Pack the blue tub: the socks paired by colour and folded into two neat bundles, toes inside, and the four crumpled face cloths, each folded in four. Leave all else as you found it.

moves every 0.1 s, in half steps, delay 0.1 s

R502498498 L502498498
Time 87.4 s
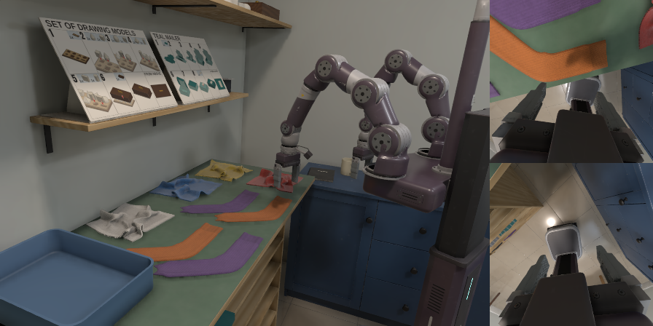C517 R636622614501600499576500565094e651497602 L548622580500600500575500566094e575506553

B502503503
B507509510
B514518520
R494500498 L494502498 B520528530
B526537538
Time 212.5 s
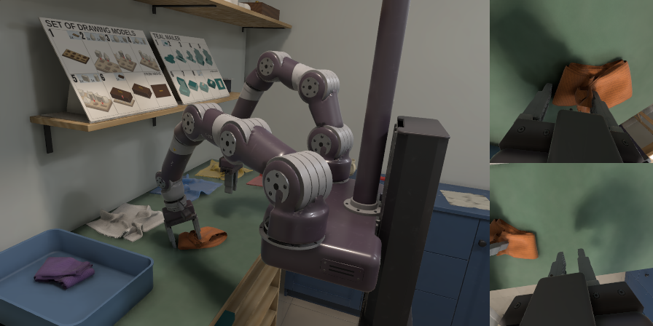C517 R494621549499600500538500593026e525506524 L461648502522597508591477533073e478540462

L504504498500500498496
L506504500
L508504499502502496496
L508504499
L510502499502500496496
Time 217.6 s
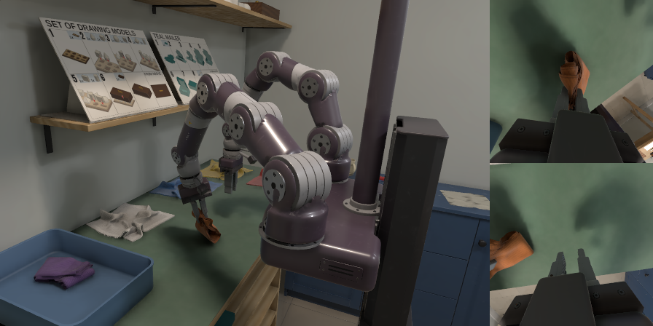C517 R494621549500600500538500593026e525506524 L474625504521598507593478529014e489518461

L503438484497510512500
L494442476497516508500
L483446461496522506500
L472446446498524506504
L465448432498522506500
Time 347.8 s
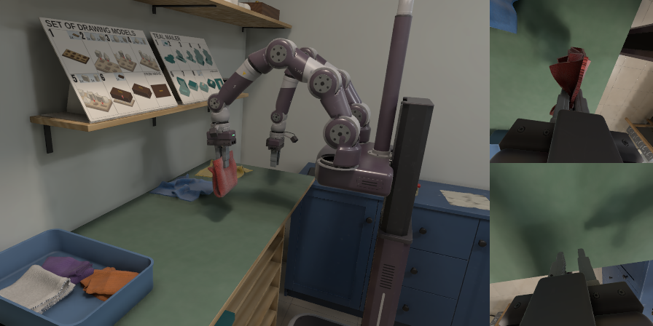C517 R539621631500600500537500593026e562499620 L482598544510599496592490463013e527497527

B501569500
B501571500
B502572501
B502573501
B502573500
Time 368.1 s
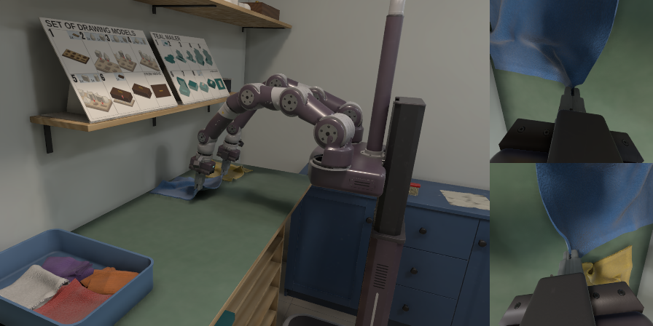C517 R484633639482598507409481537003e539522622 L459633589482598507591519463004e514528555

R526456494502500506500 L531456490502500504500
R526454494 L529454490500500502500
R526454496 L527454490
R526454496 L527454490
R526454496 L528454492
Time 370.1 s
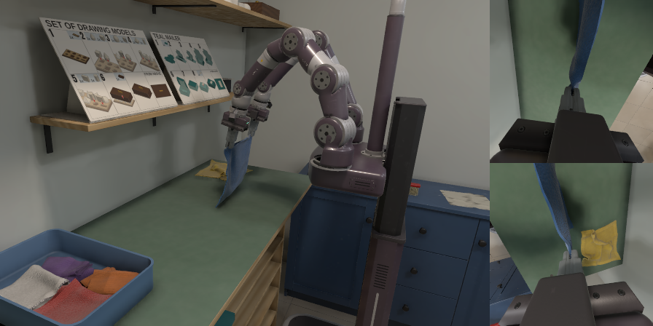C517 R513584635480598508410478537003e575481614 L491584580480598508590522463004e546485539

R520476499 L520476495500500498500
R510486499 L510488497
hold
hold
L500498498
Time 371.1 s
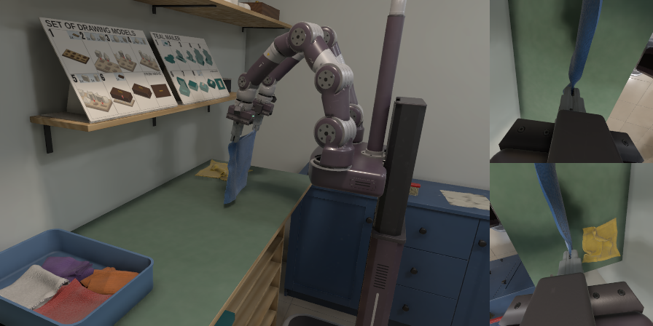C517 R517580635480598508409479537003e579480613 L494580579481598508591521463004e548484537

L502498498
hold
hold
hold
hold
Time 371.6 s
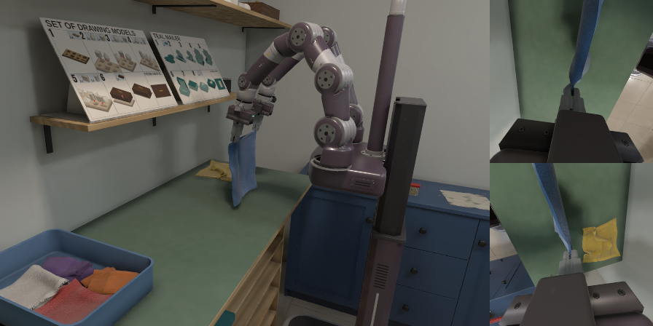C517 R517580635480598508409479537003e579480613 L494580579481598508591521463004e548484537

hold
hold
hold
hold
hold
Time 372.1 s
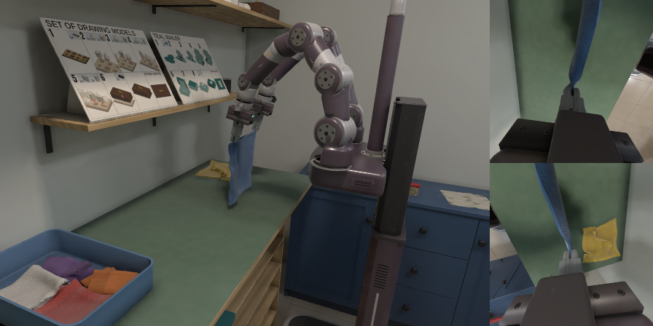C517 R517580635480598508409479537003e579480613 L494580579481598508591521463004e548484537

hold
hold
hold
hold
hold
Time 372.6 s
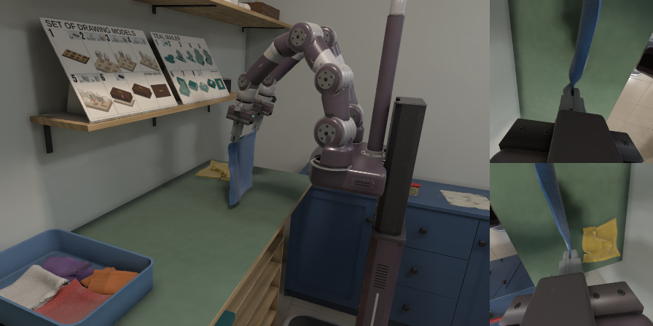C517 R517580635480598508409479537003e579480613 L494580579481598508591521463004e548484537

hold
hold
hold
hold
hold
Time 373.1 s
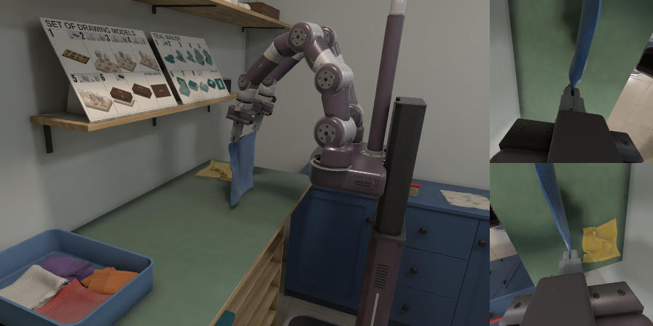C517 R517580635480598508409479537003e579480613 L494580579481598508591521463004e548484537

hold
hold
hold
hold
hold
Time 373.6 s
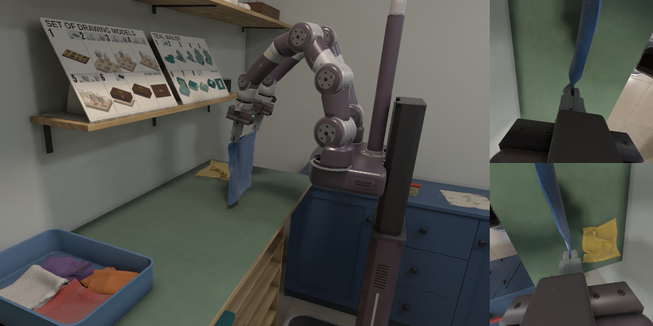C517 R517580635480598508409479537003e579480613 L494580579481598508591521463004e548484537

hold
hold
hold
hold
hold
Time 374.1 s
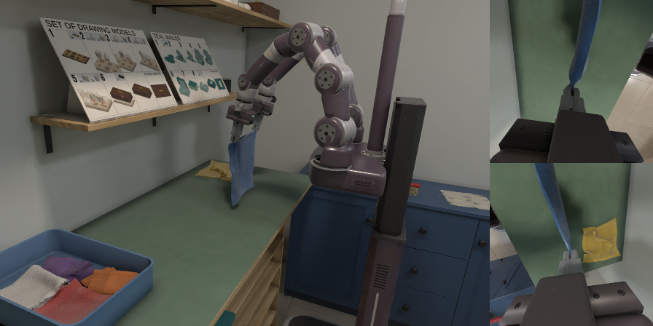C517 R517580635480598508409479537003e579480613 L494580579481598508591521463004e548484537

hold
hold
hold
hold
hold
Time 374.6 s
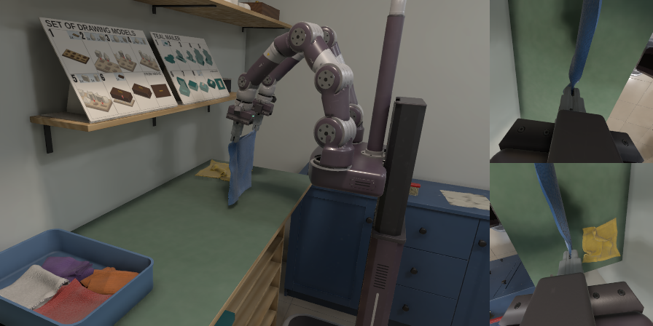C517 R517580635480598508409479537003e579480613 L494580579481598508591521463004e548484537

hold
hold
hold
hold
R510504495500500498500 L508504495500500498500
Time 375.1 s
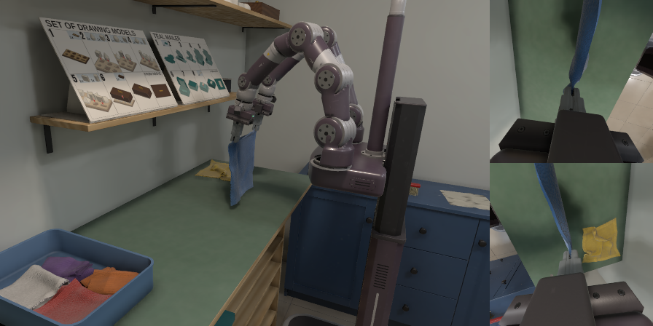C517 R517580635480598508409479537003e579480613 L494580579481598508591521463004e548484537

R518512493 L517512491502500496500
R525522490498500498500 L525520486506500494500
R533526488498500496500 L533526484505500492500
R535528487498500496500 L535530483502500494500
R535530487498500496500 L535530483498500496500
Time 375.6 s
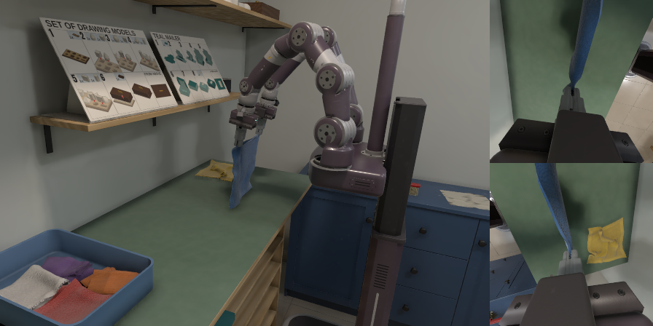C517 R523585633483598506409482537003e579480613 L500585576486598511591517463004e549484536

R535532487498500494500 L535530485498500496500
R535532487 L535530485498500496500
R535532485500500496500 L533530484498500496500
R533530486500500496500 L533532484498500496500
R533530486500500494500 L533532484498500496500
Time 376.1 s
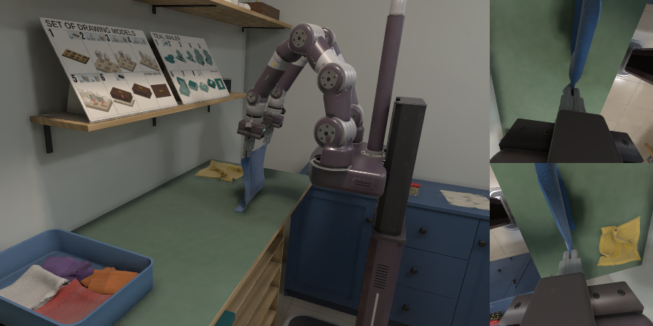C517 R532594629487599504408486537003e577481614 L509594573489599509592513463004e549485537

R535532487 L533530486498500496500
R535532487498500496500 L535530485496500496500
R533532488498500494500 L535532483496500496500
R533532488500500494500 L535532483496500496500
R533532486500500496500 L533532486496500496500
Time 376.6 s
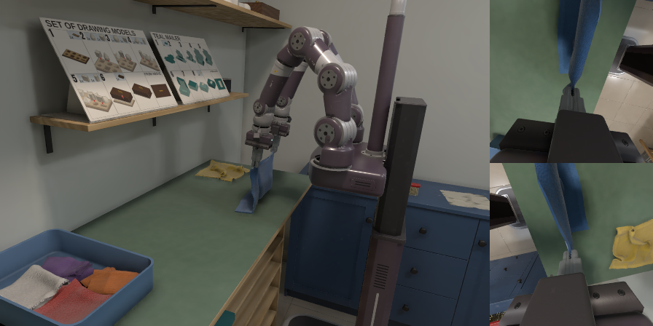C517 R540604626491600502408491537003e572484615 L517603569493600506592509463004e549488540

R535532485500500496500 L533532486498500494500
R533532488500500494500 L533532486498500494500
R533532488498500494500 L533532484496500496500
R531530488498500496500 L533532484496500496500
R527524490500500496500 L527526488
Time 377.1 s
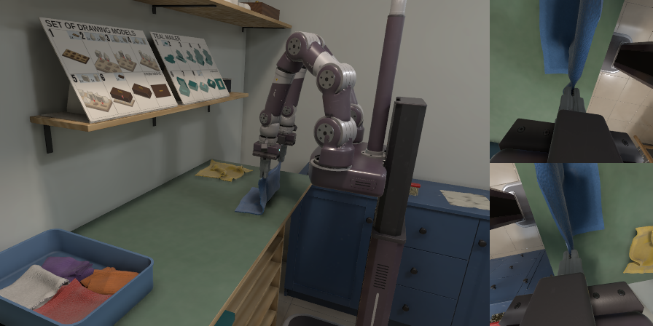C517 R549613622496600501407496537003e566488616 L526613566497600503593504462004e547492544

R520518493 L519518491498500498500
R512508495500500498500 L512508493
hold
R504498500
hold
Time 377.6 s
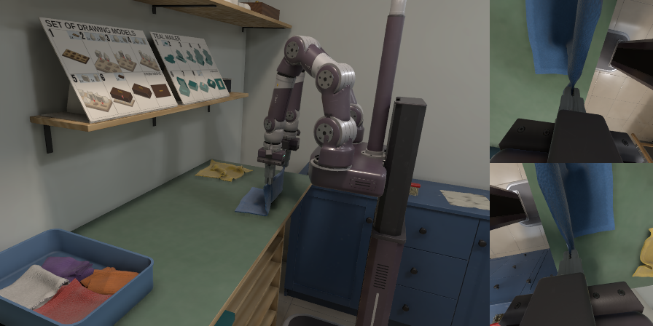C517 R552616621497600501407497537003e565490617 L529616564498600502593503462004e547493545

hold
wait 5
R494502502498500496500 L498504500498500496500
R484504507498500494500 L492508503497498492500
R475508510497498490500 L484514503495498490500
R469512510495496486500 L480518505493498488500
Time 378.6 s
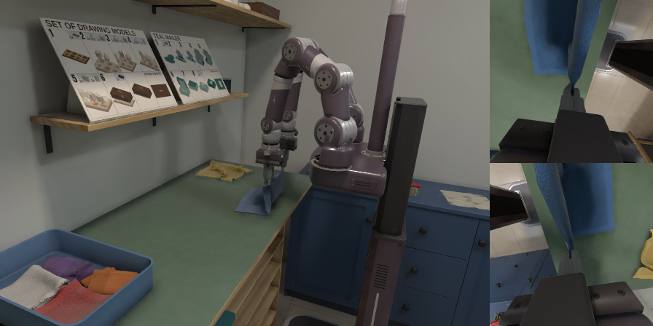C517 R549617622502600499407502537003e562492618 L527618565503600500593497463004e543496547

R467516512495496486500 L478520506493496486500
R469516512495498486500 L478520506495496488500
R469516510497498488500 L476520506495496490500
R469518510497496490500 L476520506495496490500
R471520510497496490500 L474522504497496490500
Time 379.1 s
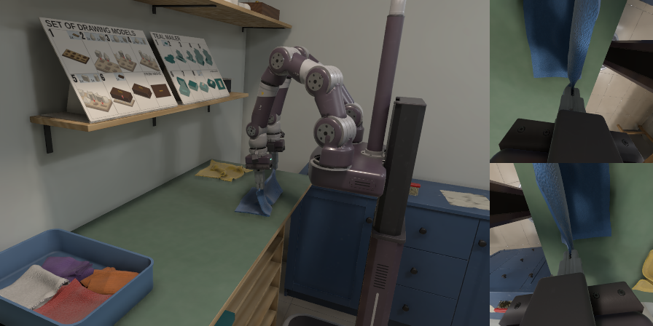C517 R539622626515599494407516533003e554500621 L521624567514599495593485467004e534504551

R471522510497496490500 L474522506497496490500
R471524510497496492500 L474522506495496490500
R473526510497496492500 L476524504495498492500
R474528508497498490500 L478526504497498492500
R476530508499498492500 L480526503497496492500
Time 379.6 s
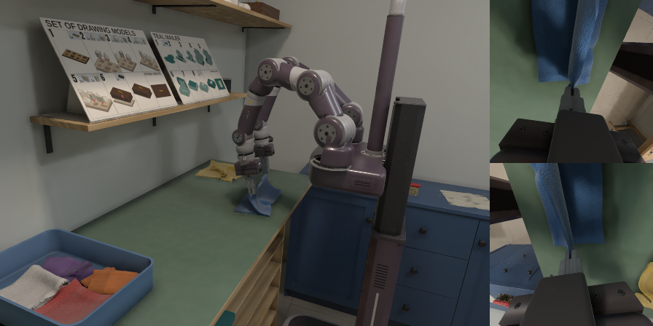C517 R531630628524597491408526530003e545511623 L513631569524597492592475470004e525514554

R476532508499498492500 L482528503497496492500
R478532506497498492500 L484530503497498492500
R482534505497498492500 L486532501497498492500
R486536505499498492500 L488532501497498492500
R488538505500500494500 L490532501497498492500
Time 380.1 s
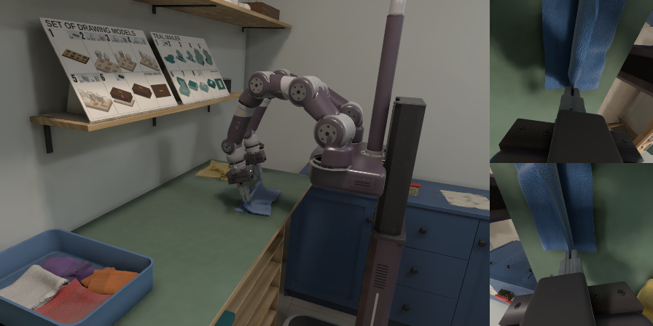C517 R525639630532594490410534527003e539525625 L509640570532594491590467473004e518525556

R490538503500500494500 L492532499498500494500
R494532502500500496500 L494528498498500496500
R496522502500500498500 L496520498
R500510502
R502502500
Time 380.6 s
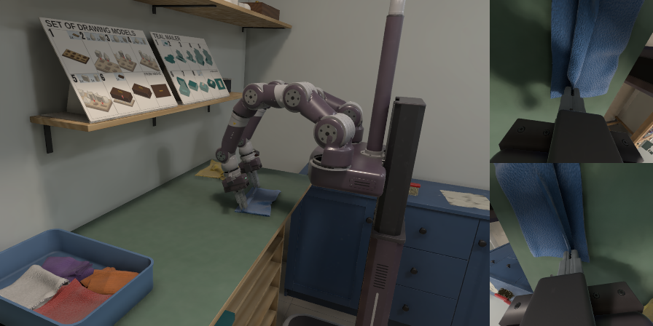C517 R523647631536593488411538527003e536534626 L507647571536593490589463474004e515533556

L502498498
hold
R500498500502500500523 L500498498500500500522
hold
R500496500502500502500 L500494498500500502500
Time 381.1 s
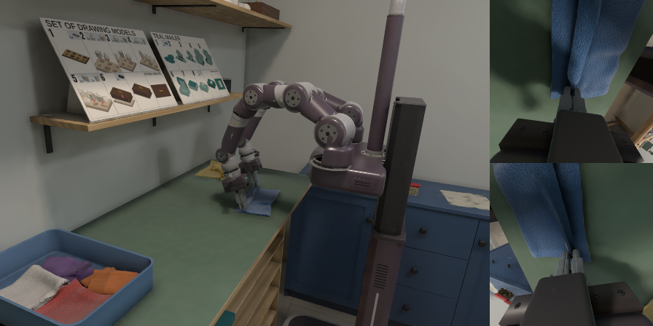C517 R523647631536593489411538527026e536534626 L507647571536593490589463474026e515533556

R498492500500500506500 L498492500500500504500
R494492500501500508500 L494494500500500506500
R486496505503500510500 L486496503503500512500
R478498508505500514500 L476498508505500516500
R471498508507500518500 L469498510505500518500
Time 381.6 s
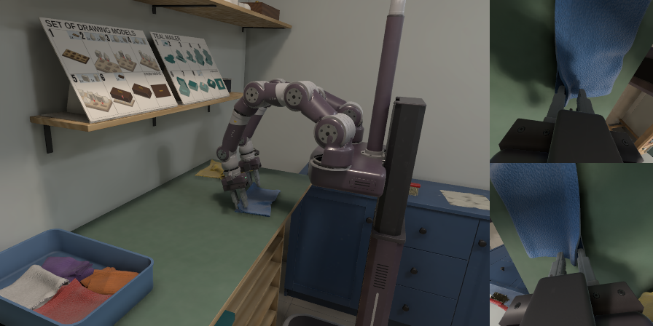C517 R519646632528596491409529528026e537531626 L503646572528596492592471474026e516530556

R465498509507500518500 L465498509505500518500
R467496510505500518500 L465498509505500520500
R471492510505502520500 L467494508505498520500
R480470507505508518500 L474472502503494516500
R490450505505514514500 L484450495503488514500
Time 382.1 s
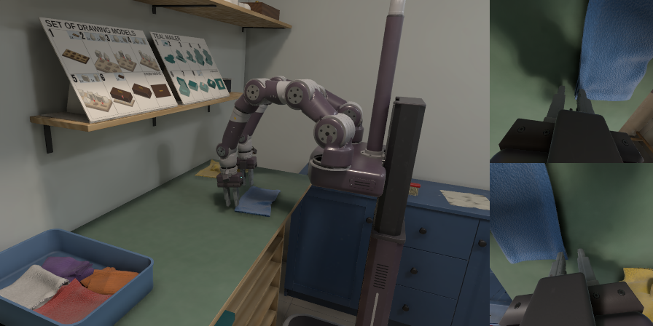C517 R511643635512599496406512532026e539527625 L494643574512599497596488475026e517527555

R500452502505522510500 L491450489503482512500
R506468500502528506500 L495460480501476508500
R508480497500532502500 L494466472500472504500
R510486497500534500500 L494472466500470504500
R516488497500536500500 L497474458498468504500
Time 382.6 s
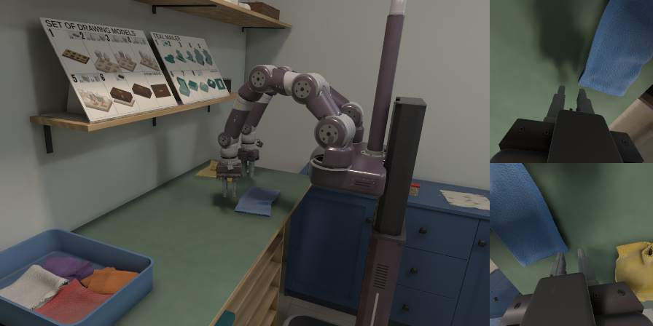C517 R512635635506600496417507556026e542518625 L491633568505600500600495498026e520516549

R522488494500536500500 L499476452498468502500
R524488494500534502500 L498478448498470502500
R524492492500534502500 L500480444498470502500
R524494492500536500500 L500482444498468502500
R524494492500536500500 L498484444500468504500
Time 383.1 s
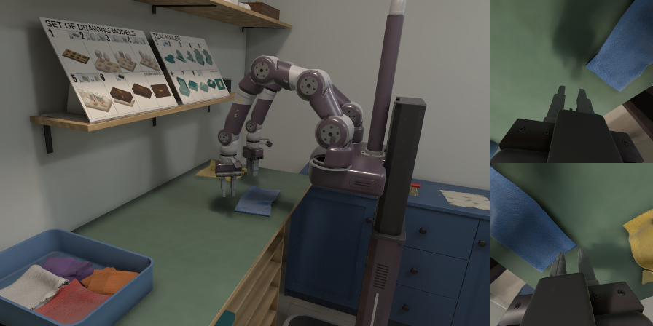C517 R518633633503600495441506581026e545513625 L491627554502600500596498528026e520509539

R524494492500536500500 L498486446500468504500
R524496492500534500500 L498488448498468502500
R522500492500534500500 L501488452498468502500
R520502493498536500500 L501488454498468502500
R520504493496536500500 L501490456498468500500
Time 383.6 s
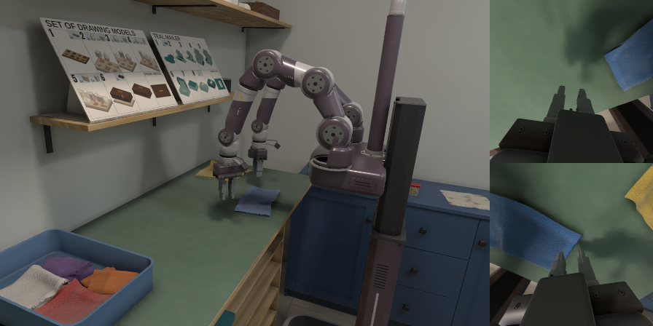C517 R523633631501600494472506596026e547511625 L490624540499600500583500556026e521505530

R520506493496534500500 L501490456500468498500
R520508493498534500500 L501490456500468500500
R520510493498536500500 L499492456498466500500
R522514492496536500500 L501492456498466500500
R520516493496534500500 L503492456500468500500
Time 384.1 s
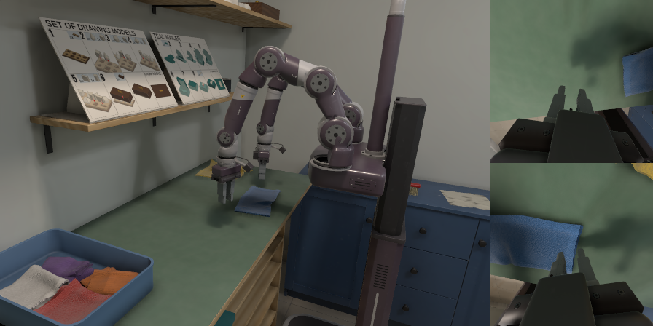C517 R528636629499600492506508599026e548512627 L489622527500600500561500579026e521503523

R520518493498534500500 L503494456500468500500
R520518493498534500500 L503496458498468500500
R518516493498528500500 L504496466498474500500
R514510495498520500500 L502498476500482500500
R508504497 L503498488500490500500
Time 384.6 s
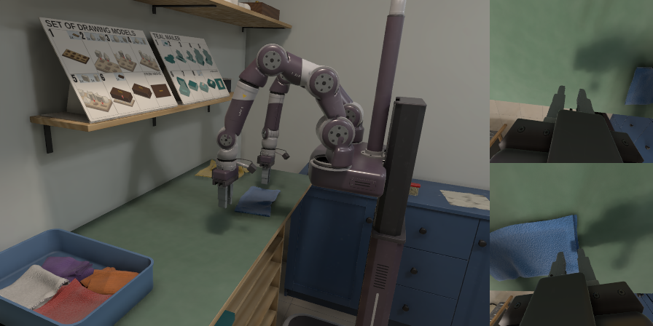C517 R532641627497599490533510594026e548515627 L490621517500600500539500592026e522502516

R502500500500502500500 L502498496
R502500500
hold
hold
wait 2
L502498502
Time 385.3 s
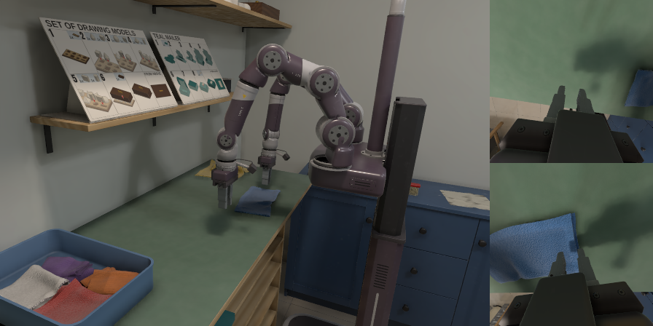C517 R532641627497599490534510594026e548516627 L490621517500600500537500593026e522502516

hold
hold
hold
R502504500500500500522
R500512498
R500520498
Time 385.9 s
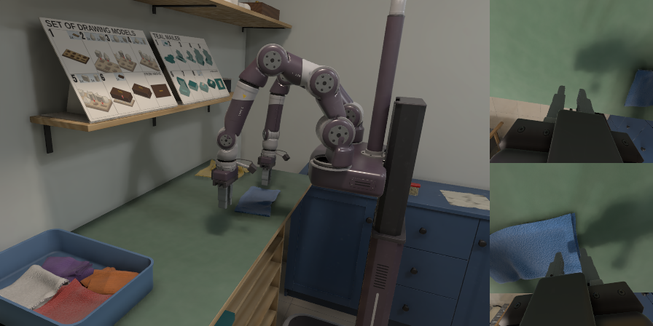C517 R532642627497599490534510593048e548517627 L490621517500600500537500593026e522502516

R502524500498500502500
R502526500
R502524498
R502520498
R500514500500500500500
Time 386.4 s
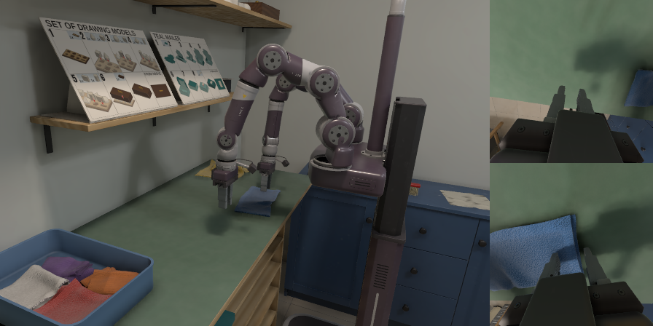C517 R532649627496599489534511593048e548524628 L490621517500600500537500593026e522502516

R502506500
R502502500
hold
hold
R502502498500500500495
hold
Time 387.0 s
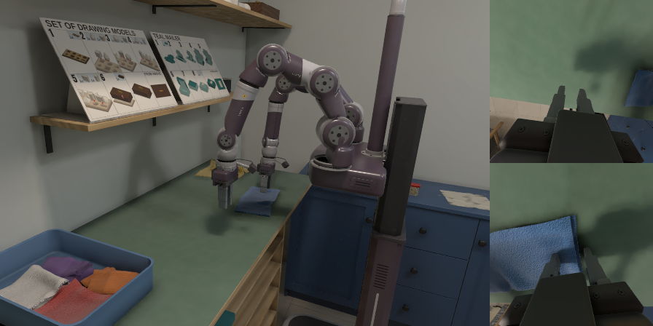C517 R532650627496599490534511593048e547525628 L490621517500600500537500593026e522502516

R500502496498500500495
R500502496498500500495
R500502496500500502495
R500500496
R500500496500500500495
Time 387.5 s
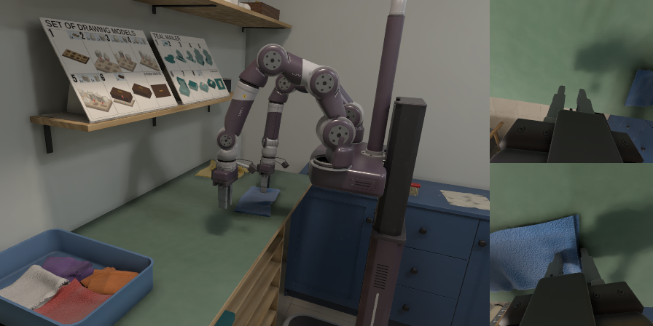C517 R532650626496599489534512593035e548525627 L490621517500600500537500593026e522502516

R500502494
R500502494500502500495
R500502494
R500502496498500500495
R500502494
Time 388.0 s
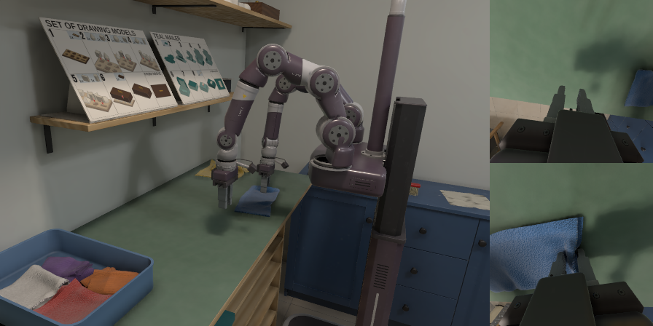C517 R531650624496599488534513593021e547525626 L490621517500600500537500593026e522502516

R500502494500500500495
R500502494
R500502494500500502495
R500502494
R500502496500500500496
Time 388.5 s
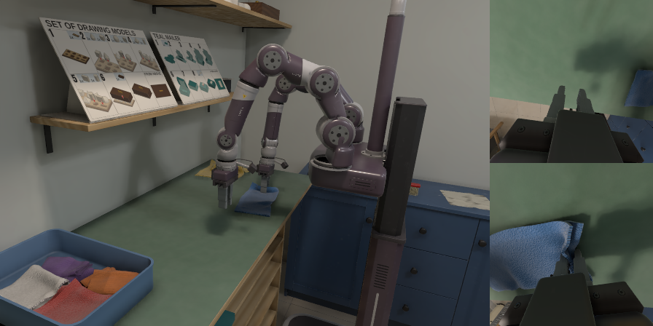C517 R531650623495599487534514593013e548525625 L490621517500600500537500593026e522502516

R500502496
hold
hold
R502492496502500500496
R499478492504500498500
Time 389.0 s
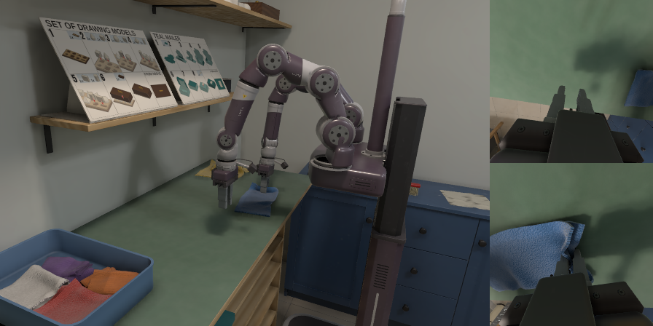C517 R530649623495599487534513593010e547524625 L490621517500600500537500593026e522502516

R497466488508498497497
R497458484512498495500
R497458484512500495497
R499468484508500497500
R499472484508498497500
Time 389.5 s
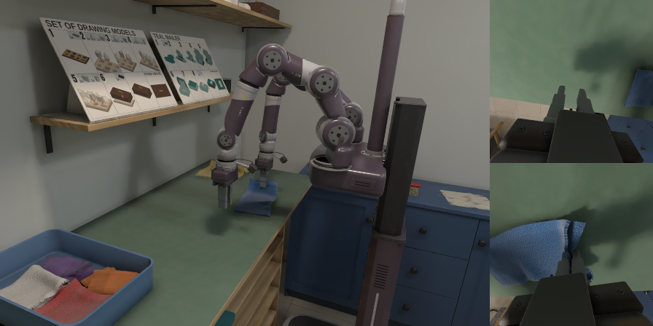C517 R529640619499600496534504594007e543513618 L490621517500600500537500593026e522502516

R499468480510498497500
R498462474512498495500
R494458470514498495500
R494460470516498495500
R494464468516498495500
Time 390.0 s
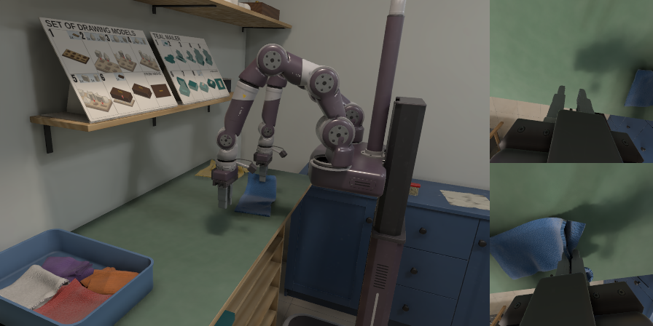C517 R527630613502600506531493595007e546505606 L490621517500600500537500593026e522502516

R493468464514498495500
R493472460514498495500
R493474456514498495500
R493478454514498495500
R493482456514496495500
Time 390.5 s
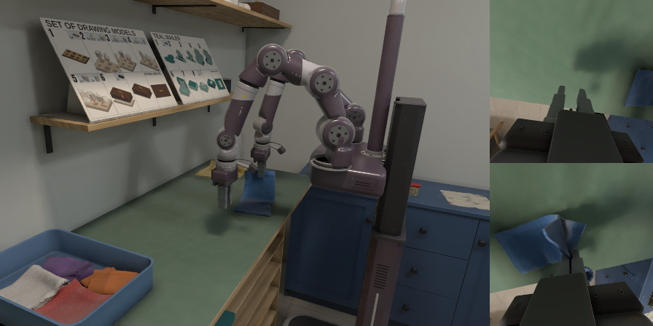C517 R525622602506598520529479593007e549502592 L490621517500600500537500593026e522502516

R493492456512496497500
R493504458512498497500
R493514460512498495500
R493522460512496497500
R493530460512496497500
